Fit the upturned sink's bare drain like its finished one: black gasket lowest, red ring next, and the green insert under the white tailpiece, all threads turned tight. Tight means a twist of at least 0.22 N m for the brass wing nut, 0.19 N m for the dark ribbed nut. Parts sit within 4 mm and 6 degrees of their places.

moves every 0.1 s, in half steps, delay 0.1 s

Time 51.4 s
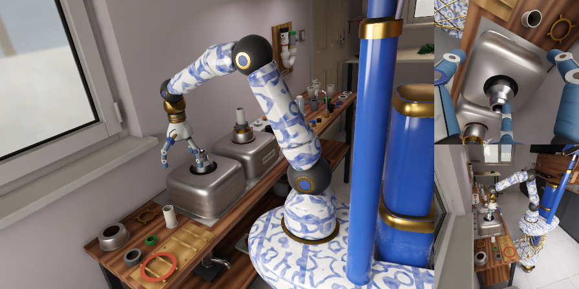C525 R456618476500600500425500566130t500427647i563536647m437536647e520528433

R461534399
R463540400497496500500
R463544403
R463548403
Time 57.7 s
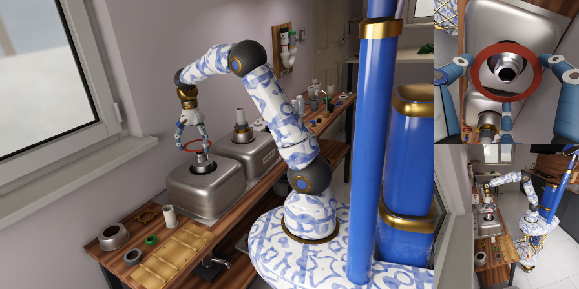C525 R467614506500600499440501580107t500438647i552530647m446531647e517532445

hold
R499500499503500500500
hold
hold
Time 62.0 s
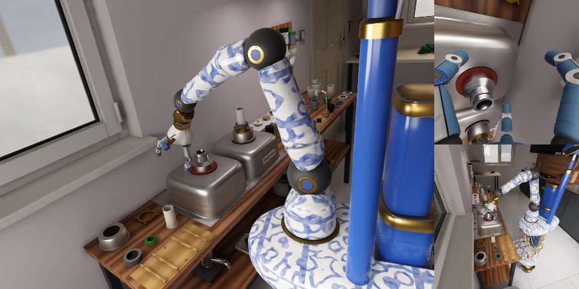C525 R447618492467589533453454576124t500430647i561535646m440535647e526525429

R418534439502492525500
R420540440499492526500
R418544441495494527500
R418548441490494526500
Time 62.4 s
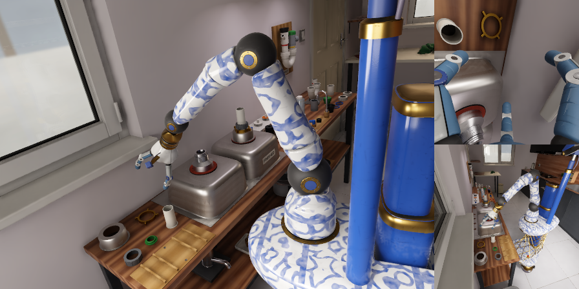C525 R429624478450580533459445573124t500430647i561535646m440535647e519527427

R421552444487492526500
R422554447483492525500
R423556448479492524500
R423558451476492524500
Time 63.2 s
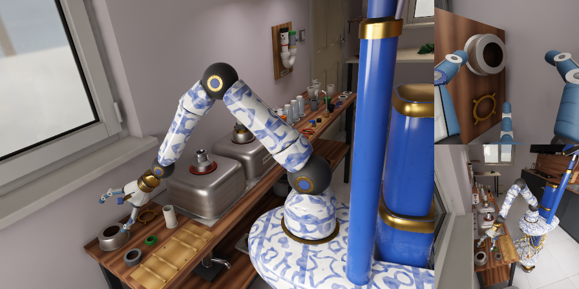C525 R396647455424564508470454583124t500430647i561535646m440535647e497545445

R483524498e488532538
hold
hold
hold
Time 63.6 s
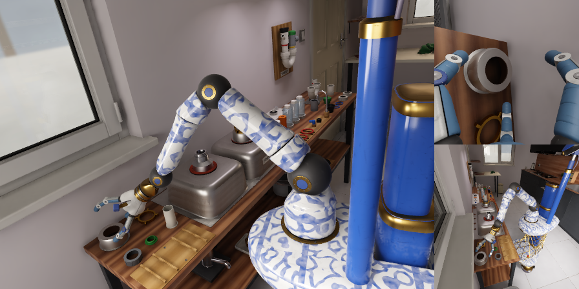C525 R391652452421561501470460587124t500430647i561535646m440535647e493552452

hold
hold
R486510498
R470520498
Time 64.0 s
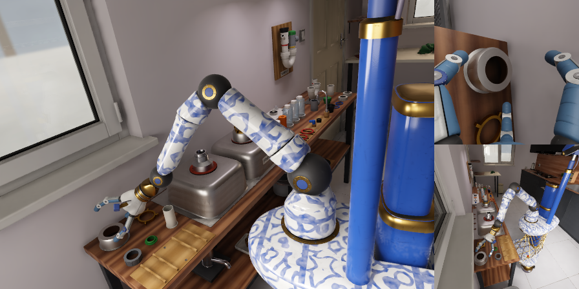C525 R391652453421561501470460587124t500430647i561535646m440535647e493552452

R464528498
R467526501
R470522500
R474518499
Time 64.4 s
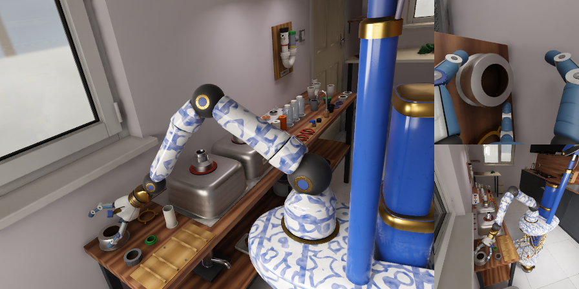C525 R384658452421561500470460587124t500430647i561535646m440535647e488558452

R486510501
hold
R500500500
hold
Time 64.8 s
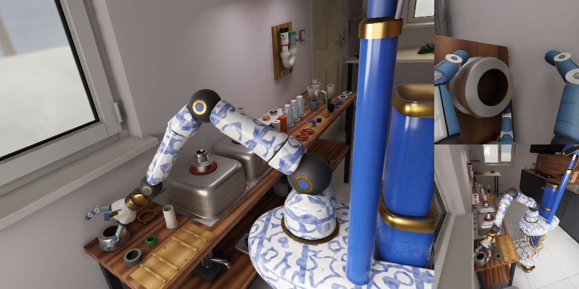C525 R381660452421561501470460587124t500430647i561535646m440535647e485561452

Rt500506501m505497501
Rt500509501m509495501
Rt500508501m508495501
Rt500506500m506496500
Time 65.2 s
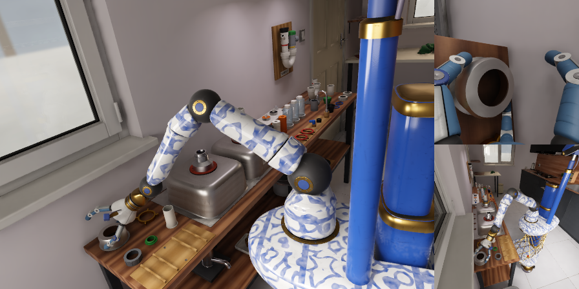C525 R381660452421561501470460587115t500437648i561535646m445532647e485561452

Rt500506500m507495500
Rt500507500m508494500
Rt500509501m507494501
Rt500510501m507494501
Rt500511501
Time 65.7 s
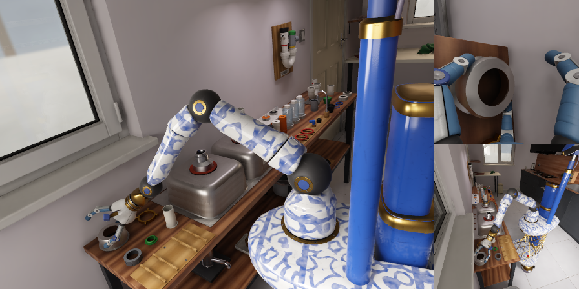C525 R381660452421561501470460587112t500439648i561535646m448532647e485561452

hold
hold
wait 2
R500496500
hold
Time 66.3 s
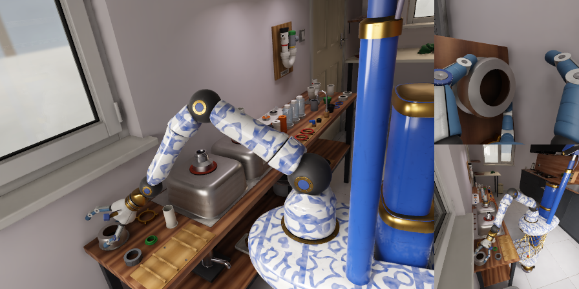C525 R381660452421561501470460587111t500442649i561535646m447534647e485561452

hold
hold
R501482501
R507462501
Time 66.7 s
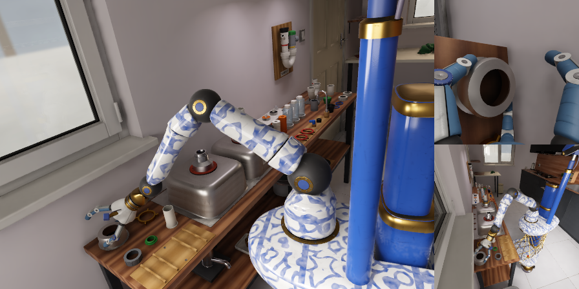C525 R381659452421561501470460587111t500442649i561535646m447534647e485561452

R526444501501502499500
R547436504503504497500
R569434510504506496500
R583436515504506493500
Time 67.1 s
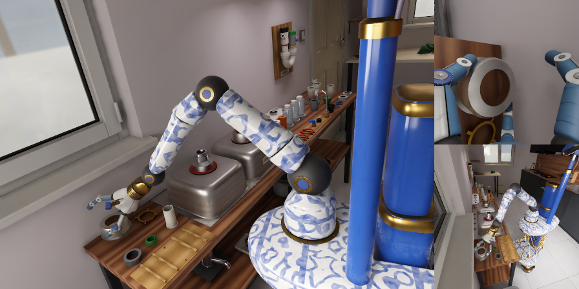C525 R388648453421562503471459587111t500442649i561535646m448534647e491552450

R589438520504510493500
R589442526504512493500
R591444530502514494500
R591446535504516496500
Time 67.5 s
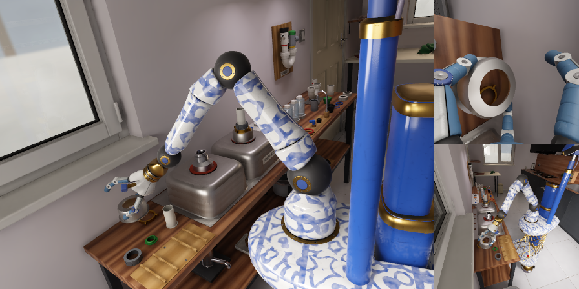C525 R406635458425565510476458587111t500442649i561535646m448534647e507537444

R590448540504518498500
R588450543504520498500
R585450549503524500500
R584450550503524500500
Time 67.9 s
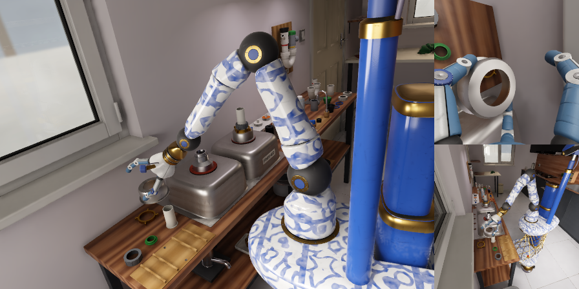C525 R425625467427565522487456589111t500442649i561535646m448534647e523527436

R583452557503526503500
R582454561502528504500
R578454566502530504500
R577454570502530504500
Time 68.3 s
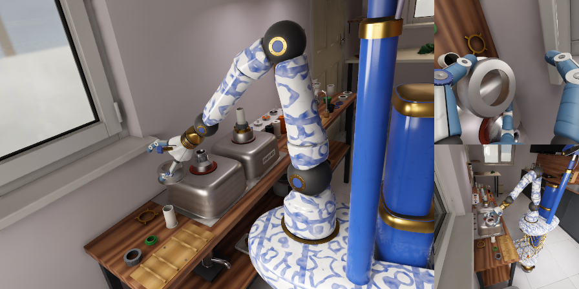C525 R441615479431563536505455589111t500442649i561535646m448534647e537523427

R576458575502532507500
R572462579501532508500
R566464585499534507500
R562470587498532506500
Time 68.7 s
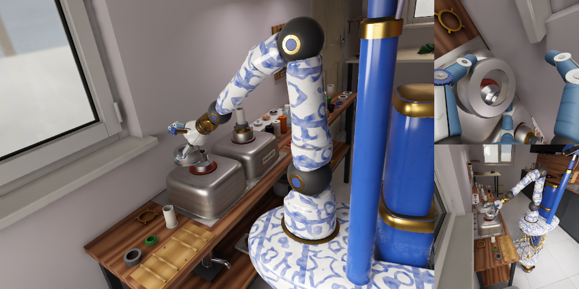C525 R456607495438559551527455585111t500442649i561535646m448534647e544522420

R553486579496528504500
R539506564495522503500
R524528542494514500500
R511548518
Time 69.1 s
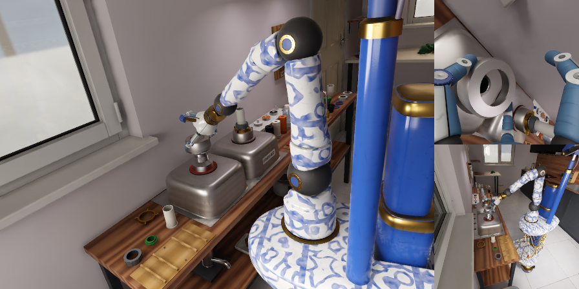C525 R465606510446560559544459580111t500442649i561535646m448534647e544522422

R504554504499502499500
R504548501
R503528500
hold
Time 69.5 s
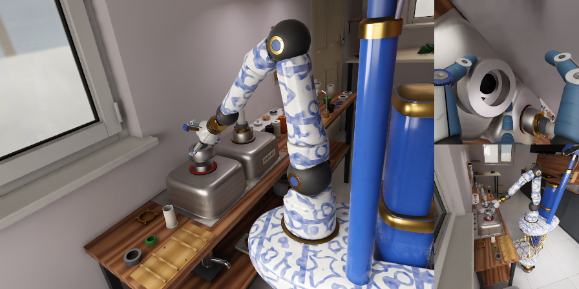C525 R466616511447561559544460580111t500442649i561535646m447534647e540523429

R499500499
hold
hold
R496510499499500501500
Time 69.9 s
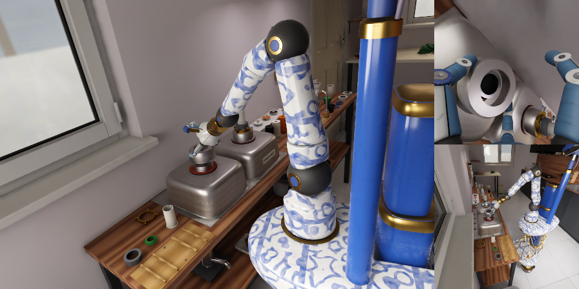C525 R466617511447561559544460580111t500442649i561535646m448534647e539523430

R494522498497500500500
R494530498
R499530499
R500528500
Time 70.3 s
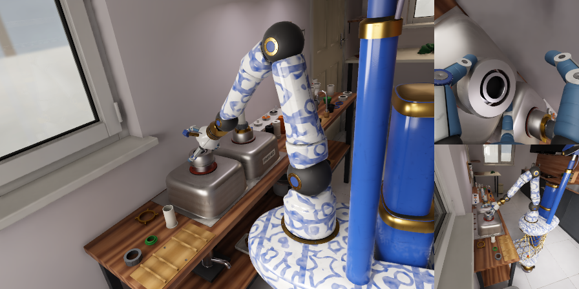C525 R465621510447561559544461581111t500442649i561535646m448534647e538524433

R500524500
R500522500
R501518499
R500510500
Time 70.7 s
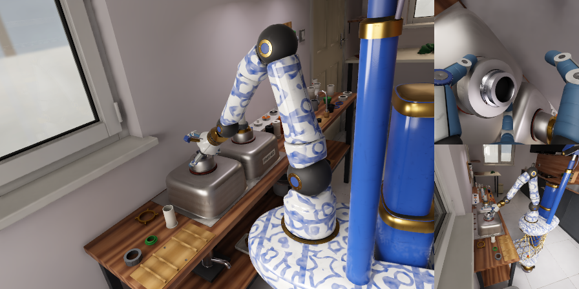C525 R465627510447561559544461581111t500442649i561535646m448534647e534525437

hold
R500500500
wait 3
R500500500499500501500
hold
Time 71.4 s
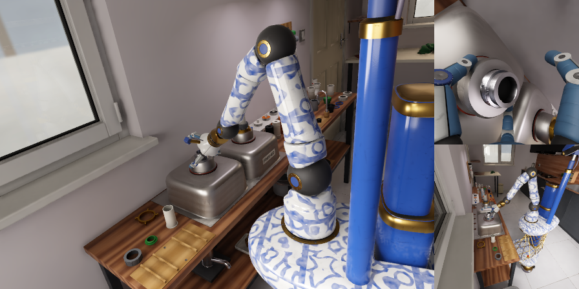C525 R465628510447561559544461581111t500442649i561535646m448534647e534525438

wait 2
Rt500496500m495503500
Rm494503499
Rt500496500m493503499
R500502500t500495500m494502499
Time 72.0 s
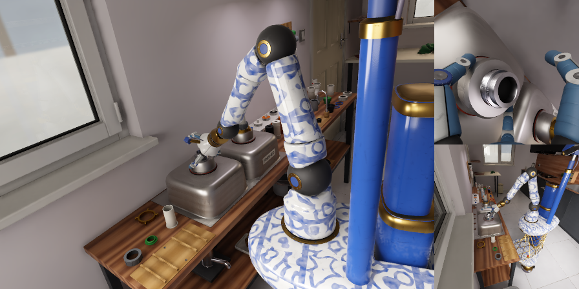C525 R465628510447561558545462581116t500439649i561535646m444537647e534525438

Rt500493499m496500500
R500500500t500491498m498499500
Rm499498500
Rt500497499
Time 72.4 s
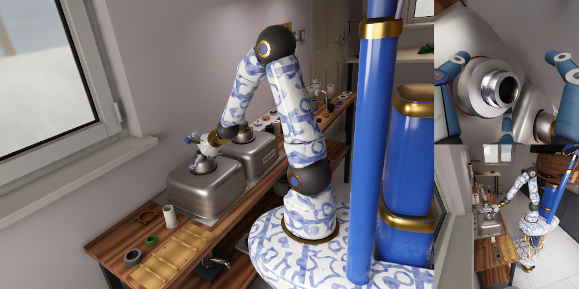C525 R465628510447561558545462581124t500431647i561535646m439537647e534525438

hold
hold
R504480496501498499500
R506458487504496496500
R500436476507490493500
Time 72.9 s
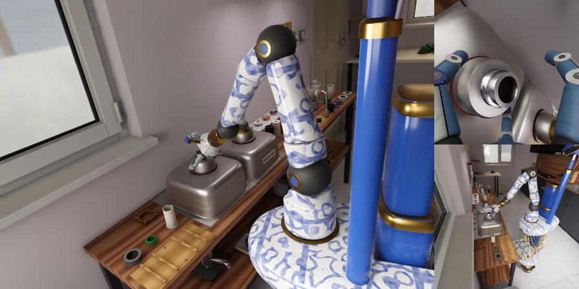C525 R465627510447561558544461581125t500429647i561535646m439536647e535525437

R484426467509482490500
R463436457508474485500
R447456448505470483500
R436480449502468480500
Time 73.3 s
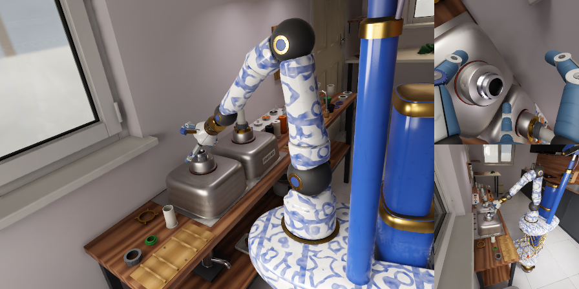C525 R462613503445562555531454583125t500429647i561535646m439536647e542522425

R433500449497468479500
R433514452494470479500
R432522453494470479500
R435528456493470478500
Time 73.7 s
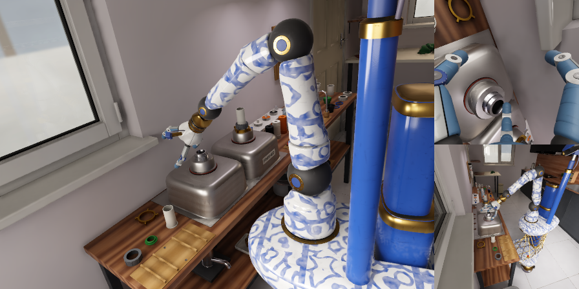C525 R448612491444572540501452588125t500429647i561535646m439536647e538523427

R438534459491472476500e450512533
R441538458491472476500
R442542460493472475500
R444544464493474475500
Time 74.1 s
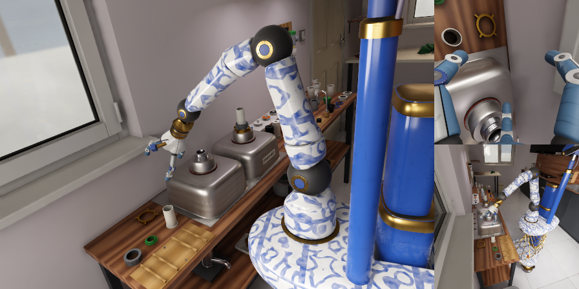C525 R437619483450582527478458588125t500429647i561535646m439536647e529525433

R445548465493474475500
R445552465494474476500
R447556466494474476500
R448560468493474475500
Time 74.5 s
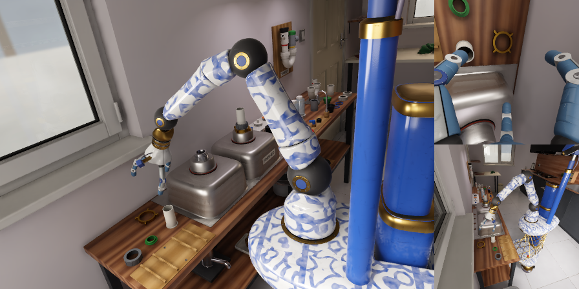C525 R424631474464592513452469582125t500429647i561535646m439536647e511534442

R450562469494474473500
R451568470496474475500
R456574472496476475500
R462578474496476475500
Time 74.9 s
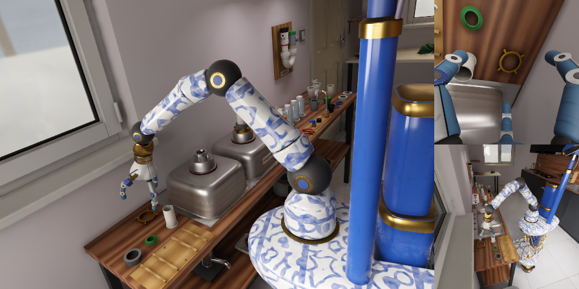C525 R416643468479598505435482574125t500429647i561535646m439536647e498544446

R468576479496478475500
R478566486497484479500
R488550492499490486500
R496526496498494493500
